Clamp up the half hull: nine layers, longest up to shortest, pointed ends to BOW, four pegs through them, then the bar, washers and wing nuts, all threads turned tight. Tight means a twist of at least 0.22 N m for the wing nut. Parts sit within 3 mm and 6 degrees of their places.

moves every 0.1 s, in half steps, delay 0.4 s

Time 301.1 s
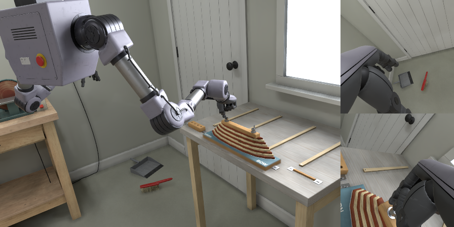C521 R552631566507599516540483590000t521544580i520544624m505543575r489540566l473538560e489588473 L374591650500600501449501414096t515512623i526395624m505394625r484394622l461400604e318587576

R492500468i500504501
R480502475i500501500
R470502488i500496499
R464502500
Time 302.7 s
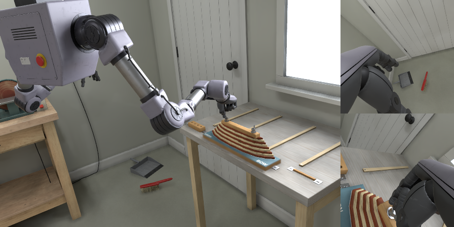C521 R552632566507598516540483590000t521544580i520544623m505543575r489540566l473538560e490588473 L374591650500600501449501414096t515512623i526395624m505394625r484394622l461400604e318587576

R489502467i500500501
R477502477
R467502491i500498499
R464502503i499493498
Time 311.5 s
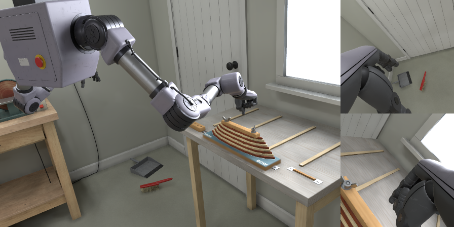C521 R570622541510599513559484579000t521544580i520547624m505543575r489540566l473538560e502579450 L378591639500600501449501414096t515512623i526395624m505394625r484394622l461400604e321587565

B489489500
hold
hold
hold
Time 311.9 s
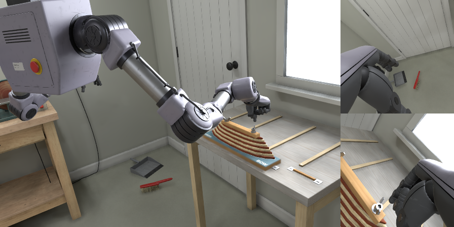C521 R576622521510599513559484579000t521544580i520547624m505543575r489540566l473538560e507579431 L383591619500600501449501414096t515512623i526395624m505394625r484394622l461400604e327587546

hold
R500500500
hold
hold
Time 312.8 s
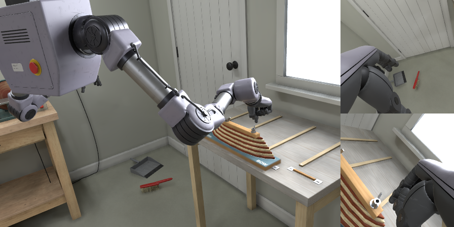C521 R576622521510599513559484579000t521544580i520547624m505543575r489540566l473538560e507579431 L383591619500600501449501414096t515512623i526395624m505394625r484394622l461400604e327587546

hold
R487502513
R474506526
R465510533
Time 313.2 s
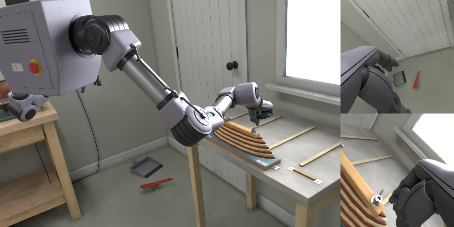C521 R577626521510599514559483579000t521544580i520547624m505543575r489540566l473538560e506580432 L383591619500600501449501414096t515512623i526395624m505394625r484394622l461400604e327587546

R468514530
R481518518
R495522509
R509518508
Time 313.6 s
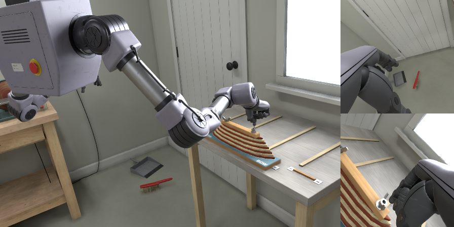C521 R573627525510599514559483579000t521544580i520547624m505543575r489540566l473538560e502584435 L383591619500600501449501414096t515512623i526395624m505394625r484394622l461400604e327587546

R520508512
R528502506
R532500495
R528500480
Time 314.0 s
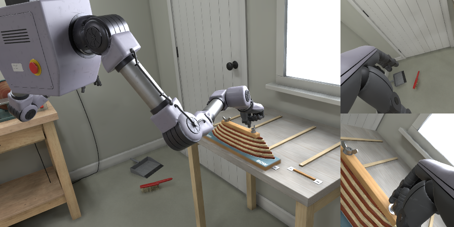C521 R571631528510599513559483579000t521544580i520547624m505543575r489540566l473538560e499587440 L383591619500600501449501414096t515512623i526395624m505394625r484394622l461400604e327587546

R525498470
R514500463
R501500463
R485502468500500500500
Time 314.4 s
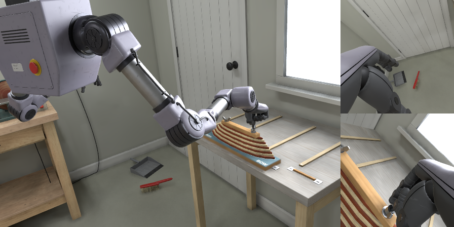C521 R576631528510599514559483579000t521544580i520546624m505543575r489540566l473538560e502585442 L383591619500600501449501414096t515512623i526395624m505394625r484394622l461400604e327587546

R476502476i500497499
R468502492
R467502506i500496499
R469502519i500496498
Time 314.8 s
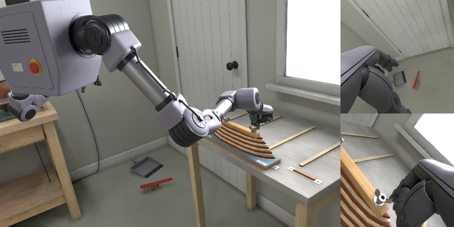C521 R577631521511598514559483579000t521544580i521550625m505543575r489540566l473538560e504582434 L383591619500600501449501414096t515512623i526395624m505394625r484394622l461400604e327587546

R475500530i500496498
R486500537i500496499
R498500540i500499500
R514500530i500500501
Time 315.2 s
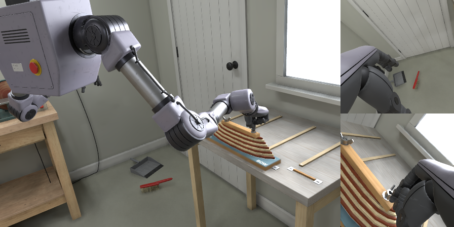C521 R572631521511599513559483579000t521544580i520547624m505543575r489540566l473538560e501584432 L384591619500600501449501414096t515512623i526395624m505394625r484394622l461400604e327587546

R525500521i500503501
R531500506i500504502
R533498494i500505502
R531498478i500506502
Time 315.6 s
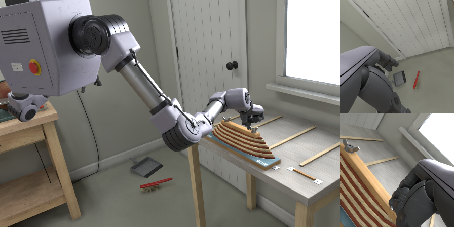C521 R571631528510599514559483579000t521544580i520541622m505543575r489540566l473538560e499587440 L383591619500600501449501414096t515512623i526395624m505394625r484394622l461400604e327587546

R525500467i500504501
R513500462i500503501
R500502462i500503501
R485502471i500503501
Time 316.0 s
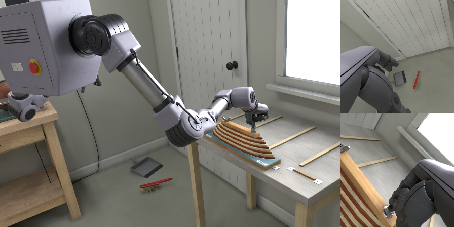C521 R576631528510599514559483579000t521544580i520546624m505543575r489540566l473538560e502585442 L383591619500600501449501414096t515512623i526395624m505394625r484394622l461400604e327587546

R474502480i500501500
R466502496i500499500
R466502509
R470502524i500499500
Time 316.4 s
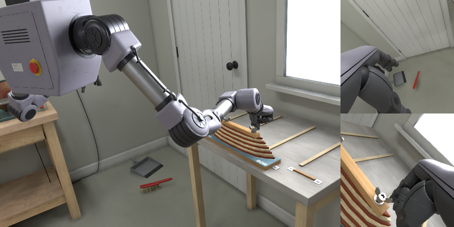C521 R577631521511598514559483579000t521544580i521550625m505543575r489540566l473538560e504582434 L384591619500600501449501414096t515512623i526395624m505394625r484394622l461400604e327587546

R476500531i500498499
R487500538
R500500538
R516498530i500502501
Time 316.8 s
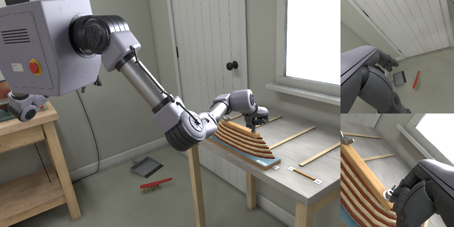C521 R571631521511599513559483579000t521544580i521549625m505543575r489540566l473538560e500584433 L384591619500600501449501414096t515512623i526395624m505394625r484394622l461400604e327587546

R528498519i500505502
R534498504
R535500490
R530500476i500505502
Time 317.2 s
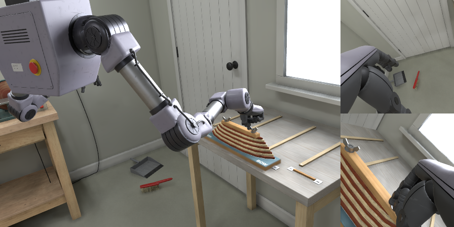C521 R571632528510599514559483579000t521543580i520543623m505543575r489540566l473538560e499587440 L383591619500600501449501414096t515512623i526395624m505394625r484394622l461400604e327587546

R522500467
R509500463
R496500463
R483502472i500498499
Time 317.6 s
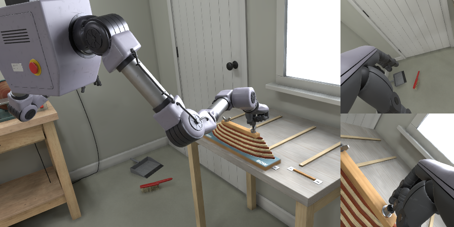C521 R577632527510599514559483579000t521544580i520548625m505543575r489540566l473538560e503585442 L383591619500600501449501414096t515512623i526395624m505394625r484394622l461400604e327587546

R475502481
R468502495i500496499
R466502509i500497499
R470502524
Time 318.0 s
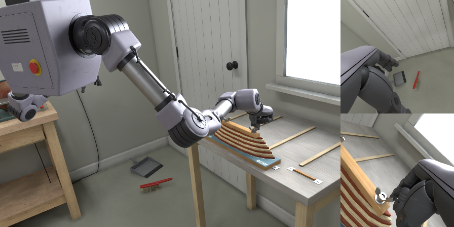C521 R577631521511598514559482579000t521544580i521552626m505543575r489540566l473538560e504583434 L383591619500600501449501414096t515512623i526395624m505394625r484394622l461400604e327587546

R476502534i500498499
R490500539
R504500537i500501500
R520498528i500504501
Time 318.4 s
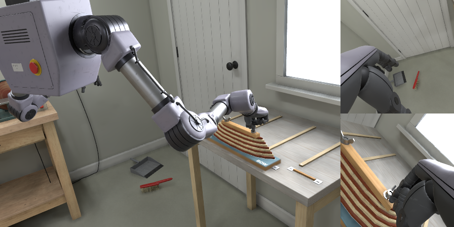C521 R571632522511599513559483579000t521544580i520546624m505543575r489540566l473538560e500585433 L384591619500600501449501414096t515512623i526395624m505394625r484394622l461400604e327587546

R528498516i500505502
R534498501i501506502
R534498488i500503501
R529500475i500504501
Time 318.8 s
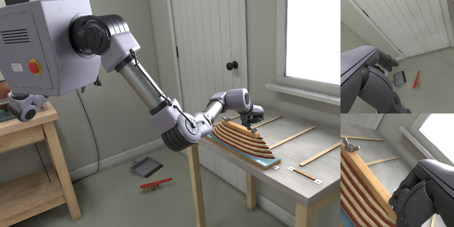C521 R571632528510599514559483579000t521543580i520543623m505543575r489540566l473538560e499587441 L383591619500600501449501414096t515512623i526395624m505394625r484394622l461400604e327587546

R522500467
R510500461i500504501
R496500463i500505501
R480502472
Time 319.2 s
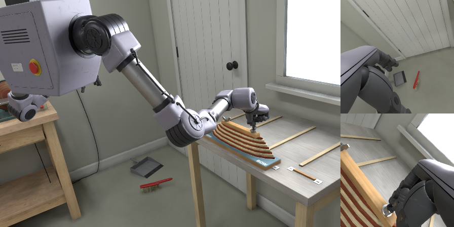C521 R577632527510598514559483579000t521544580i520545624m505543575r489540566l473538560e502585442 L383591619500600501449501414096t515512623i526395624m505394625r484394622l461400604e327587546

R472504484
R466502502
R464502513
R471502525
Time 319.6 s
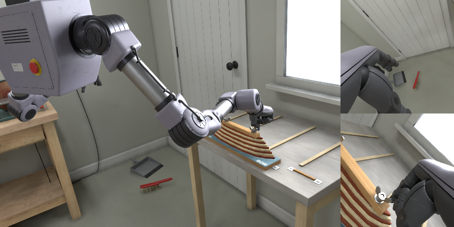C521 R577632520511598514559483579000t521544580i521549625m505543575r489540566l473538560e504583434 L384591619500600501449501414096t515512623i526395624m505394625r484394622l461400604e327587546

R479500535
R493500539
R506500536
R521498524
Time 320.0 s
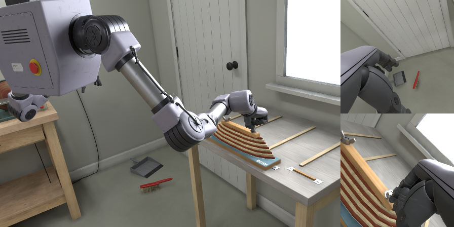C521 R571632522511599513559483579000t521544580i520547624m505543575r489540566l473538560e500585433 L384591619500600501449501414096t515512623i526395624m505394625r484394622l461400604e327587546

R528498513
R523498507
hold
Ri501508502
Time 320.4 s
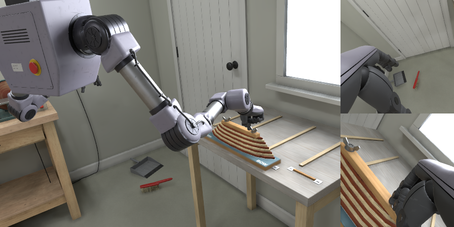C521 R571632528510599514559483579000t521544580i520544624m505543575r489540566l473538560e499587441 L383591619500600501449501414096t515512623i526395624m505394625r484394622l461400604e327587546

Ri501508502
R506496501502502499500i501509502
R509498498502512499500i501510503
R512498496500524500500
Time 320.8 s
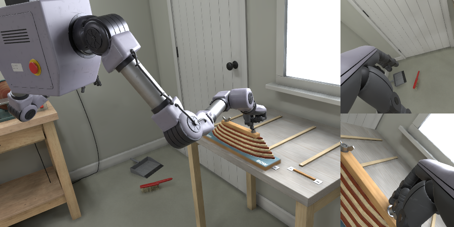C521 R573632529510599514559483579000t521544580i520545624m505543575r489540566l473538560e500587442 L383591619500600501449501414096t515512623i526395624m505394625r484394622l461400604e327587546

R512498496499534498500i501511503
R512498493499538498500i501511503
R512498493499542498500i501512503
R512498493499542498500
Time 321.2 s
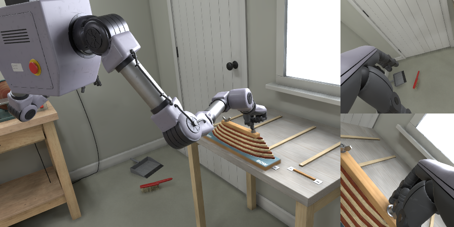C521 R574632528511598513565483574000t521544580i520546624m505543575r489540566l473538560e499588443 L383591619500600501449501414096t515512623i526395624m505394625r484394622l461400604e327587546

R511498491499542498500
R511498488499542498500
R511498488499542498500i501511502
R510498487499542498500i501511502
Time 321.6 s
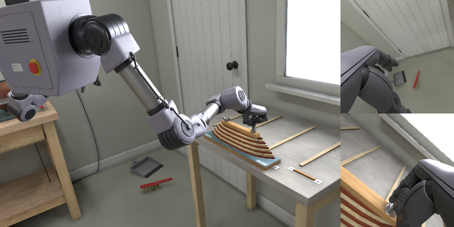C521 R575632528514599510583483553000t521544580i520548625m505543575r489540566l473538560e494591448 L383591619500600501449501414096t515512623i526395624m505394625r484394622l461400604e327587546

R509500485497542500500
R508500484497542500500
R506500482496542498500i501511502
R505498481496544498500
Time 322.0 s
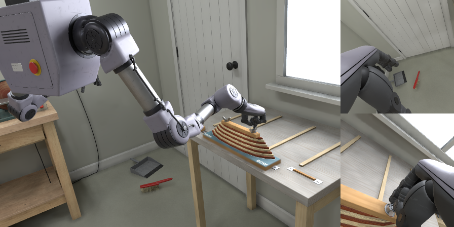C521 R575632527516598506595483527000t521544580i521549625m505543575r489540566l473538560e490594455 L383591620500600501449501414096t515512623i526395624m505394625r484394622l461400604e327587546

R504500479497542500500
R504500479497542500500
R501500479496542501500
R498500478494544499500
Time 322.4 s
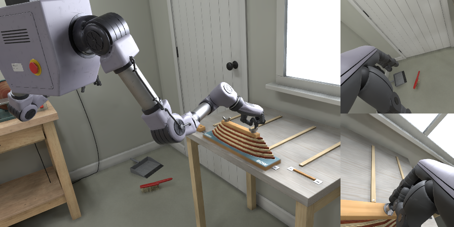C521 R575632525517599501599483498000t521544580i521550625m505543575r489540566l473538560e488594464 L383591620500600501449501414096t515512623i526395624m505394625r484394622l461400604e327587546

R497500477494544499500
R494500477497542500500
R491502476496542501500i501508501
R491502476496544501500
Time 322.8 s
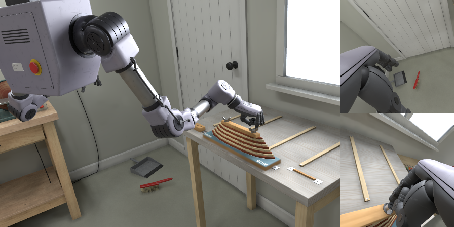C521 R575632524516599496594483470000t521544580i521551626m505543575r489540566l473538560e488593473 L383591620500600501449501414096t515512623i526395624m505394625r484394622l461400604e327587546

R488502479496544501500i501506501
R485502478496544501500
R483502478494544502500i500505501
R484502482496544501500
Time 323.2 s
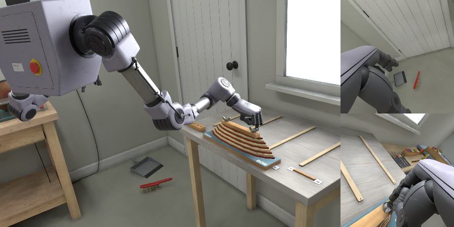C521 R574632524515599492581484444000t521544580i521552626m505543575r489540566l473538560e489590482 L384590620500600501449501414096t515512623i526395624m505394625r484394622l461400604e327587546

R498504494500494500500
R498504494i500503500
hold
R498502497498500501500i500501500
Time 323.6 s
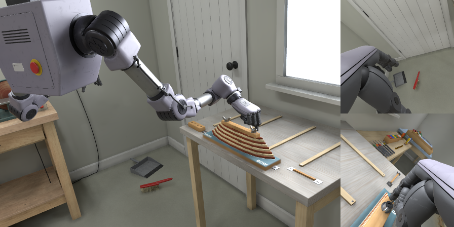C521 R573632523512599488561483423000t521544580i521553626m505543575r489540566l473538560e492584491 L384591620500600501449501414096t515512623i526395624m505394625r484394622l461400604e327587546

Ri500500499
R496502495
R496498498i500499499
R500480500i500499499
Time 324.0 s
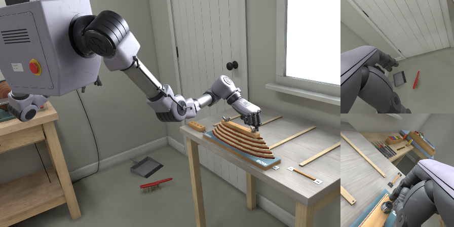C521 R573632523513599490569483430000t521544580i521553626m505543575r489540566l473538560e491586488 L384591619500600501448501414096t515512623i526395624m505394625r484394622l461400604e327587546

R502464512500498500500i500498499
R486464544500484500500i500498499
R465480581498470501500
R450494601498462501500i500502501
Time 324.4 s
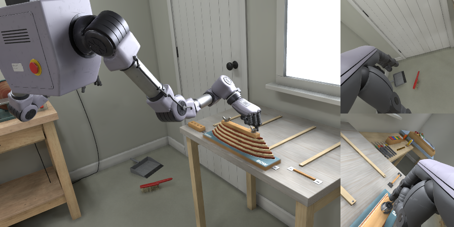C521 R574631523513599489569483430000t521544580i521552626m505543575r489540566l473538560e492586488 L384591619500600501449501414096t515512623i526395624m505394625r484394622l461400604e327587546

R450500604498462501500i500502501
R451502603498460501500i500501500
R451504603500460500500
R456512586500466500500i500499500
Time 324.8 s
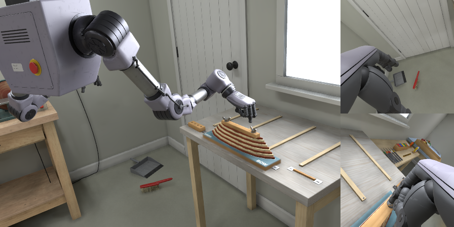C521 R568626537514599491580483443000t521544580i520547624m505543575r489540566l473538560e486586494 L383591619500600501449501414096t515512623i526395624m505394625r484394622l461400604e327587546

R467522565500476500500i500499500
R483528534500486500500
R494528512i500499500
R499520498
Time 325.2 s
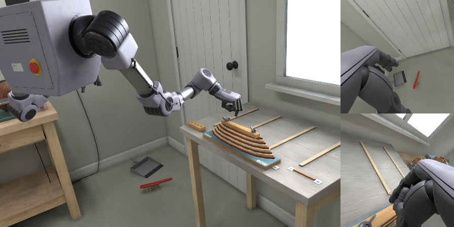C521 R558627557516599494593483467000t521544580i520547624m505543575r489540566l473538560e478584502 L383591619500600501449501414096t515512623i526395624m505394625r484394622l461400604e327587546

hold
Ri500501500
hold
hold
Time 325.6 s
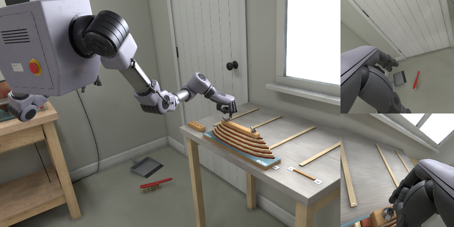C521 R555632561516599495595483472000t521544580i520546624m505543575r489540566l473538560e477583504 L383591619500600501449501414096t515512623i526395624m505394625r484394622l461400604e327587546

R502498499
R503498498
R502498496
R498498494
R495500494
R495500494
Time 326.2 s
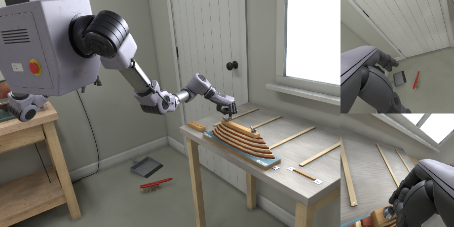C521 R556632561516599495595483472000t521544580i520545624m505543575r489540566l473538560e477583504 L383591619500600501449501414096t515512623i526395624m505394625r484394622l461400604e327587546

R495500494i500502501
R494502492i500502501
R494502489i500502501
R494502487
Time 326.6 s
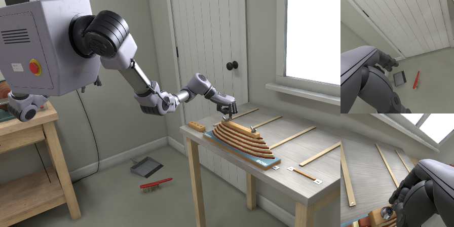C521 R555632560516599495595483472000t521544580i520545624m505543575r489540566l473538560e476584503 L383591619500600501449501414096t515512623i526395624m505394625r484394622l461400604e327587546

R493504485i500499500
R495504484
R494504482i500497499
R494504479497502500500
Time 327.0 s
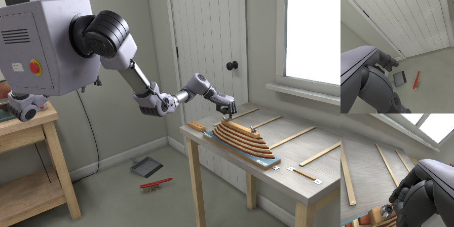C521 R555631560516599496595483472000t521544580i521549625m505543575r489540566l473538560e475585502 L383591620500600501449501414096t515512623i526395624m505394625r484394622l461400604e327587546

R493504478
R491504476i500495498
R491504476i499494498
R491506476
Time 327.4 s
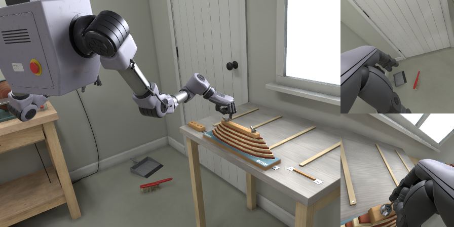C521 R554631560517599496595483473000t521544580i521551626m505543575r489540566l473538560e475586501 L384591620500600501449501414096t515512623i526395624m505394625r484394622l461400604e327587546

Ri500494498
Ri499492497
Ri499490497
hold
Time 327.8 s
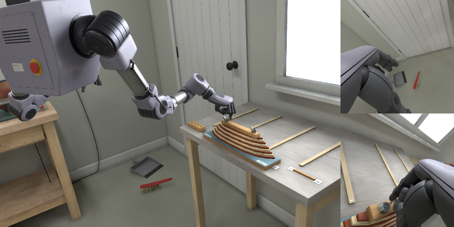C521 R553631559517598497595483472000t521544580i521553626m505543575r489540566l473538560e474587500 L384591620500600501449501414096t515512623i526395624m505394625r484394622l461400604e327587546

Ri499490496
hold
R497502490i499490496
R502498499
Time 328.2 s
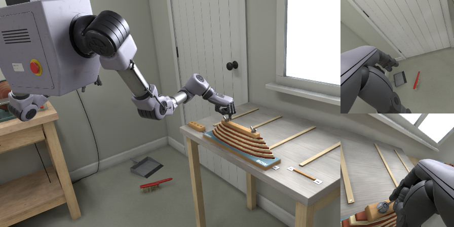C521 R553631558517598496594483472000t521544580i521550626m505543575r489540566l473538560e474587500 L384591620500600501449501414096t515512623i526395624m505394625r484394622l461400604e327587546

R504484505i499490496
R502462506i499490496
R492438496
R474424477i500499500
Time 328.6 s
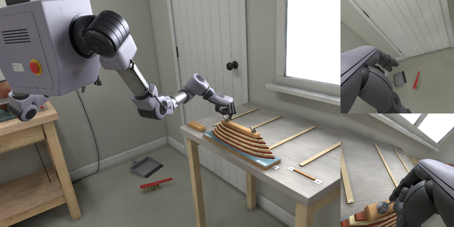C521 R554631558517598496594483472000t521544580i521549625m505543575r489540566l473538560e474586501 L384591620500600501449501414096t515512623i526395624m505394625r484394622l461400604e327587546

R462420461i500504502
R457420455
R462430461i500502501
R471446470i500502501
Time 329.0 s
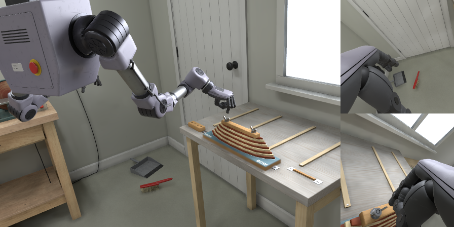C521 R552620557517598495594483472000t521544580i520542622m505543575r489540566l473538560e472587500 L384591619500600501448501414096t515512623i526395624m505394625r484394622l461400604e327587546

R481466482
hold
hold
hold
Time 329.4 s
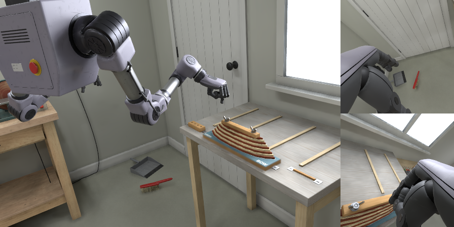C521 R544605549517598495594483472000t521544580i520546624m505543575r489540566l473538560e466590497 L383591619500600501449501414096t515512623i526395624m505394625r484394622l461400604e327587546

hold
hold
Ri500501501
Rt500500510i501511503m500500505r500500501
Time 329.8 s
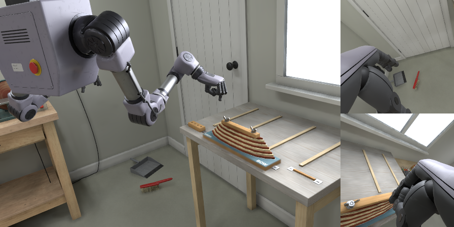C521 R543604548517598495594483472000t521544580i520547624m505543575r489540566l473538560e465590497 L383591619500600501449501414096t515512623i526395624m505394625r484394622l461400604e327587546

Rt498490531i503528505m500504522r500499516l501498507
Rt495465543i504548502m500527543r500514542l500502529
Rt495447532i504547498m500550543r497544553l495528547
Rt497458514i503530496m500558527r495559538l488560537
Rt499475500i502516496m500534508r496552514l487561514
Rt500490498m500518500r498525500
Rr499513498l497512495
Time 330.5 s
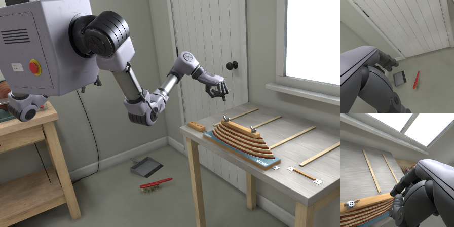C521 R543604548517598495594483472028t517526619i524582629m505556609r489543596l474535579e465590497 L383591619500600501449501414096t515512623i526395624m505394625r484394622l461400604e327587546

Rl499504498
hold
Rr500501500
hold
